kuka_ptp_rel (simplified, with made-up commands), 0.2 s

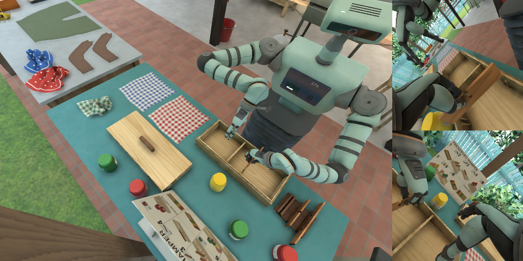R joints 78 54 -57 130 93 -121 127, 456 -105 979, 0 0 -100, 100 0 0, 81, tips 13 -10 103, 18 89 104, 3 90 105. L joints 53 25 -28 97 106 -107 -1, 475 27 894, 0 -1 -100, 2 100 -1, 0, tips 13 -32 104, 18 -44 105, 4 -45 105. Torso joints 218. Base. Camera 934 40 1646, -44 -33 -83, -68 73 7

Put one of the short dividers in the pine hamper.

L: PTP_REL {A1 -1.23, A2 -0.22, A3 1.00, A4 0.07, A5 0.11, A6 0.98, A7 -1.65}
